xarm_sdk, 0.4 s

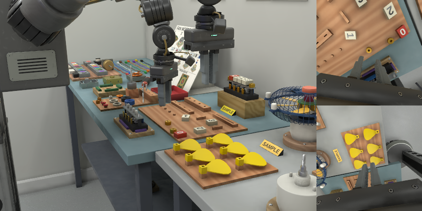R 451 -351 1073, 0 0 -100, -100 -7 0, 8. L 437 -45 941, -1 0 -100, -70 -71 0, 30. Base. Camera 69 -1175 1274, 28 92 -28, 95 -30 -3
right.set_servo_cartesian([450.5, -351.0, 1072.9, -180.0, 0.1, -86.0])
right.set_gripper_position(63)
left.set_servo_cartesian([436.5, -45.5, 940.7, 179.8, 0.4, -44.4])
left.set_gripper_position(235)
base.move(0.0, 0.0, 0.0)

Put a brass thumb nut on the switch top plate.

right.set_servo_cartesian([450.0, -350.5, 1073.3, -180.0, 0.1, -86.0])
right.set_gripper_position(70)
left.set_servo_cartesian([444.0, -48.4, 912.0, 179.9, -0.3, -40.9])
